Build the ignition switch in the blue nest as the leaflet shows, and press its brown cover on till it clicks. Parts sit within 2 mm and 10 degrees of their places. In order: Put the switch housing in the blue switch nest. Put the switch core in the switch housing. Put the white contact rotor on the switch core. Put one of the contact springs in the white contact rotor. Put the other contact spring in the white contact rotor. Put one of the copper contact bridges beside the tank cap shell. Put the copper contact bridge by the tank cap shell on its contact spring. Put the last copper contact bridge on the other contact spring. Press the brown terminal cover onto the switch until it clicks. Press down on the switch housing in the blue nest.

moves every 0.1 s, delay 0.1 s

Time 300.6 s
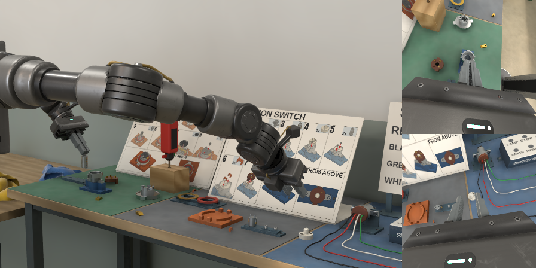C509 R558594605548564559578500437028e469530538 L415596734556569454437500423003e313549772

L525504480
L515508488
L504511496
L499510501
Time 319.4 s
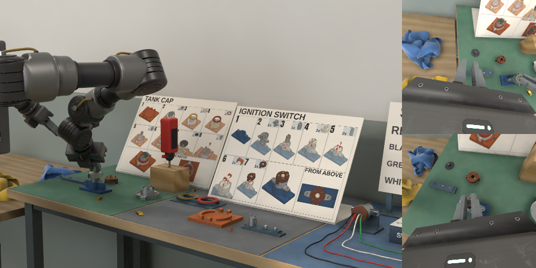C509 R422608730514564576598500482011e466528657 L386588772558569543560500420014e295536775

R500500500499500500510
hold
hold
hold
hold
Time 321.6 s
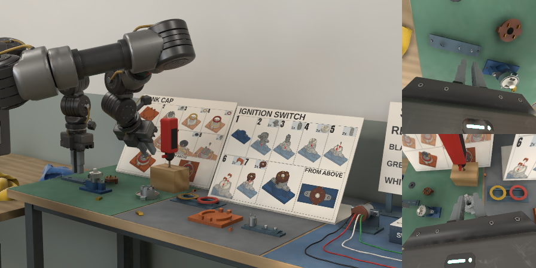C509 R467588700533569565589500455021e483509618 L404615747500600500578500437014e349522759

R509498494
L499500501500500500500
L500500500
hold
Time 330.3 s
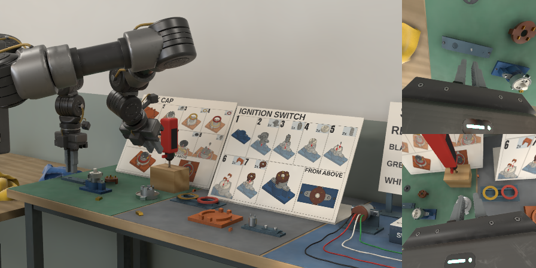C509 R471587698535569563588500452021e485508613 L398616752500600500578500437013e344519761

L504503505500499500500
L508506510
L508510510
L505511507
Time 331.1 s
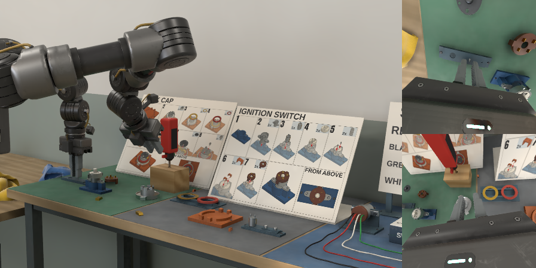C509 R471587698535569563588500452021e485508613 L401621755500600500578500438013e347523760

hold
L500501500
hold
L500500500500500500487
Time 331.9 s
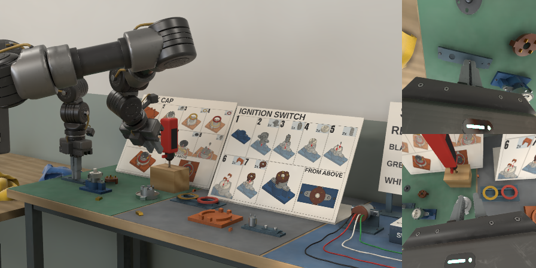C509 R471587698535569563588500452021e485508613 L401622755500600500578500438002e347524760

hold
L499495500
L500489499
L501479496
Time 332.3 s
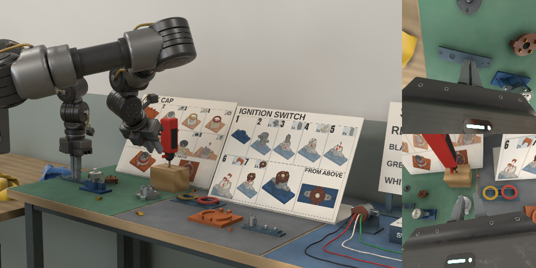C509 R471587698535569563588500452021e485508613 L401621755500600500578500438002e347523760

L503471491
L508462481
L514459469500501500500e512471487
L519463459e519473481
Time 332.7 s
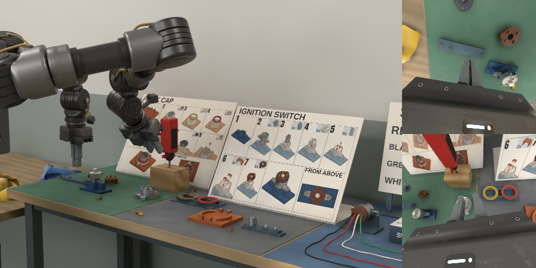C509 R471587698535569563588500452021e485508613 L403609750500600500578500438002e347517759

L522472453500501501500
L523489449499501501500
L523503450
L517512461500501500500
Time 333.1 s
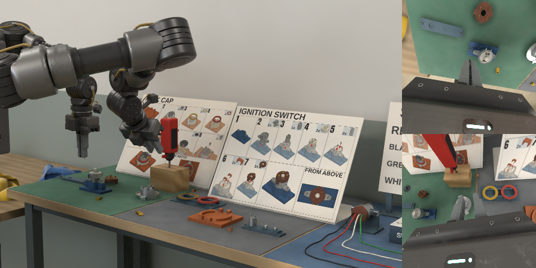C509 R471587698535569563588500452021e485508613 L412600732500600500577500436003e356509751

L511512474
L505508487
hold
hold
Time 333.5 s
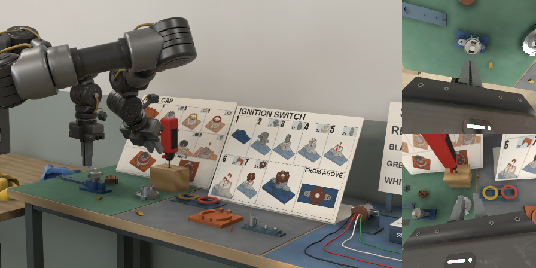C509 R471587698535569563588500452021e485508613 L416604722500600500577500436003e364512744

L500500500
hold
L502501502
L506503507
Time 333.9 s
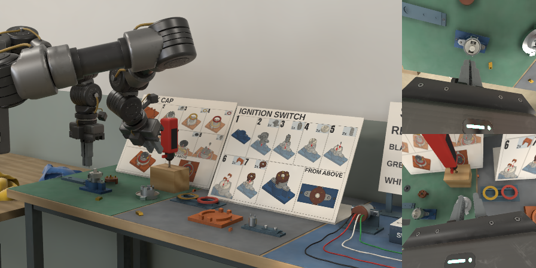C509 R471587698535569563588500452021e485508613 L416604722500600500577500436003e364513744

L507505509
L504507506
L501508502
L500507500
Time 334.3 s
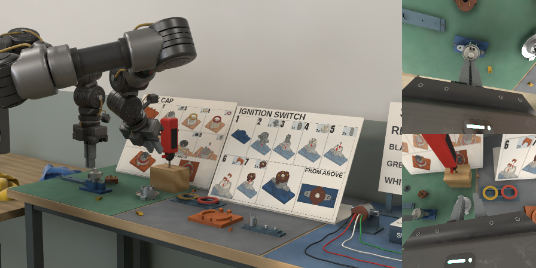C509 R471587698535569563588500452021e485508613 L418606725500600500577500436003e365514743

L500505500
L500503500
L500502500
hold
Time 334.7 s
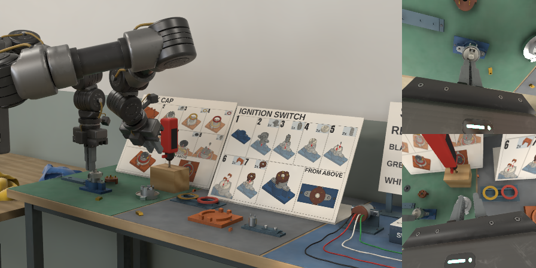C509 R471587698535569563588500452021e485508613 L418608725500600500577500436003e365516744

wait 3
L500501500
L500502500499500500500
L500504500
L499504500
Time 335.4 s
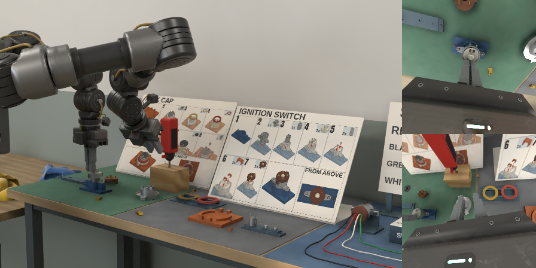C509 R471587698535569563588500452021e485508613 L418609725500600500577500436003e365516744

L499505500
hold
hold
L500500500
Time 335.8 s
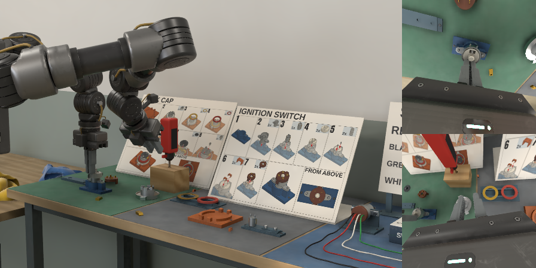C509 R471587698535569563588500452021e485508613 L418610725500600499577500436003e365517744

hold
hold
L500500500500500500510
L500500500500500500506
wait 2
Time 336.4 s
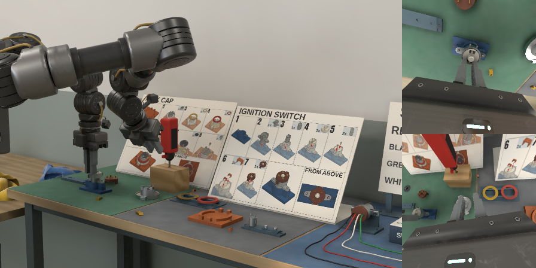C509 R471587698535569563588500452021e485508613 L418610725500600499577500436008e365518744

hold
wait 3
R506508506500499500495 L500493500
R514516512501498499500 L500486500501501499516
R523525518501497499500 L499481499502503497500
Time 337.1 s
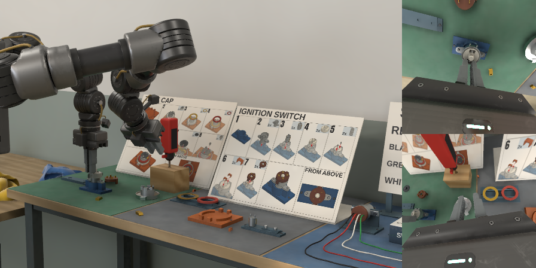C509 R472589699534569563588500452020e485509612 L418609725500600500577500436007e365517744

R528530522502496499500 L499482497504505495500
R530533525503495499500e504533497 L498486495506508492500
R529532525503495499500e502528504 L498491494508511489500
R526529522502495499500 L497493494509512487500
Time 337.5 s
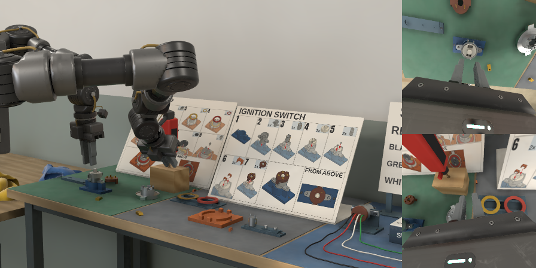C509 R483601708532567567590500457016e487522611 L418603723509599506571498429023e362512745

R522526520502496499500 L497493493509513487500
R519522517502497499500 L497494492509513487500
R518520515502497499500 L498493491509513487500e493492504
R515516512502497500500 L498493491509513487500e494492503
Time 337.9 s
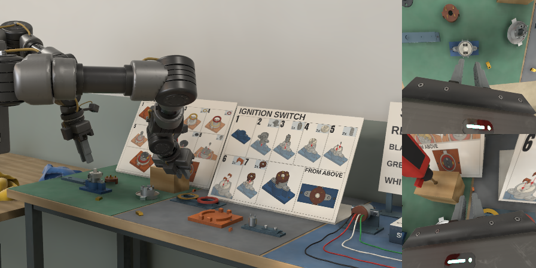C509 R492611716529566570592500462016e486530615 L417600720528595515557496418023e359508748

R511512509 L497493492509513487500
R506506505501499500500 L497493492508512488500
R502502503 L498493493508511488500
L499495494506509490500
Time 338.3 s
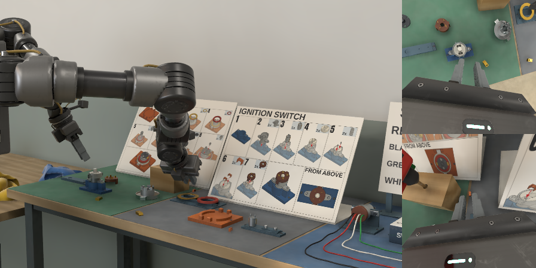C509 R496615719527565571593500464016e486535617 L416597717547586519541498409023e357506749

L499497495504506493500
L499498498502503497500
hold
hold
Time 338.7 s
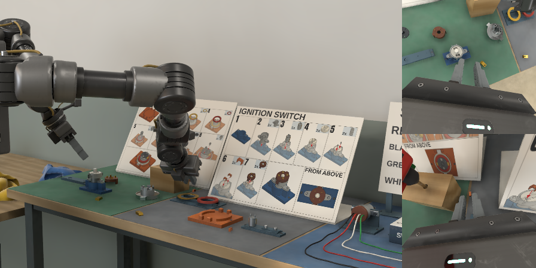C509 R496615719527564571593500464016e486535617 L416596716555581520534499406023e356507750

hold
R503505507
R506509514
R507512518500501500500
R507511517
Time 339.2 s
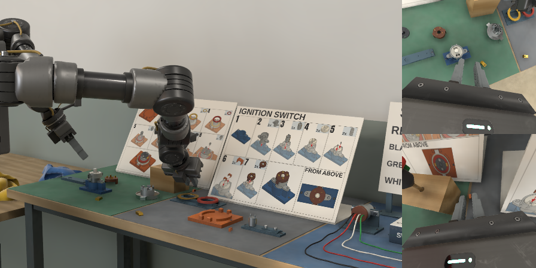C509 R497618722527564571593500464016e485537620 L415596716555581520534500406023e356507750

R504509510
R501505504
R500503500
R500504499
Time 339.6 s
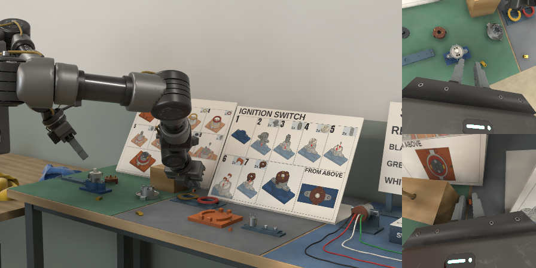C509 R499621726528564571593500464016e483540624 L416596716555581520534499406023e356507750

hold
R500502500
hold
R500500500500500500484
hold
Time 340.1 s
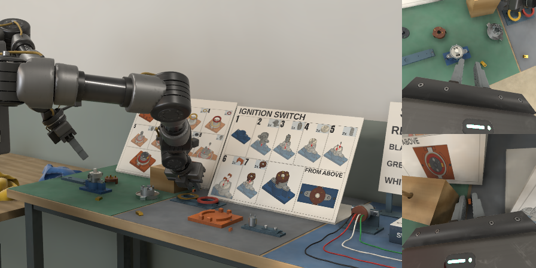C509 R499622726528564571593500463016e483541625 L416596716555581520534499406023e356507750

hold
hold
hold
hold
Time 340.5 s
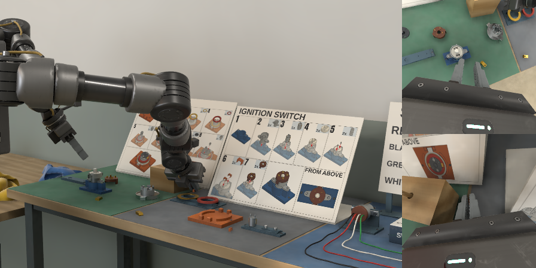C509 R499622726528564571593500463005e483541625 L416596716555581520534499406023e356507750

hold
hold
R499496500
R499491499
R498481498
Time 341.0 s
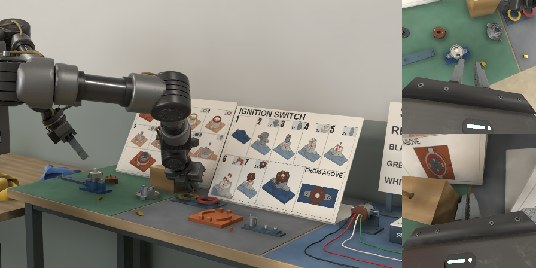C509 R499621726528564571593500463005e483540625 L416596716555581520534499406023e356507750

R495474495500498500500
R488471491500495500500e506478485
R483474487500493500500e506479482
R480477484500492500500e506480480
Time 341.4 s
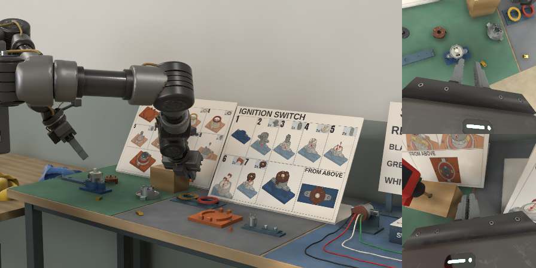C509 R496612723525564572594500467005e485534621 L416596716555581520534499406023e356507750

R479478483500491500500
R478478483500491500500
R477479483500490500500
R475481484500490500500
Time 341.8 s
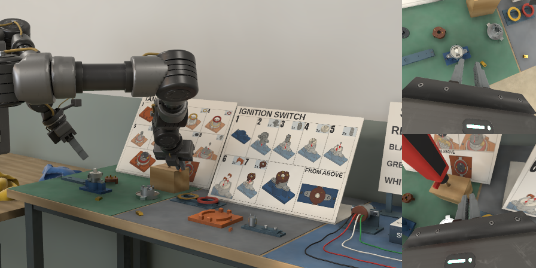C509 R487603717517564575598500478005e487527612 L416596716555581520534499406023e356507750

R472483485500490500500
R464486485500489500500
R456490484499487500500
R449497485500486500500e500495495
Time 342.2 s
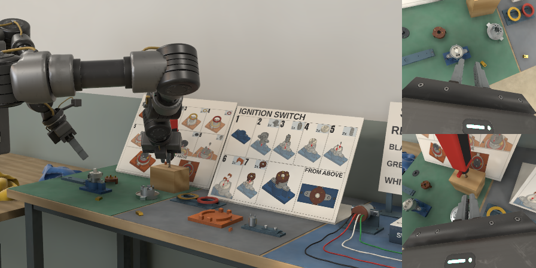C509 R477597711508564576600499490005e488523604 L416596716555581520534499406023e356507750

R444506487500485501500e500502501
R445520488500484501500
R451532489500483501500
R461542489500483500500
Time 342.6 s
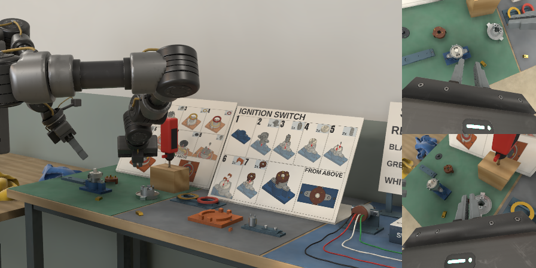C509 R454601705490564576599499513005e488524604 L415596716555581520534499406023e356507750

R470545490500484500500e499539501
R480537493500488500500e498534500
R488526495500492501500e498523500
R494512498
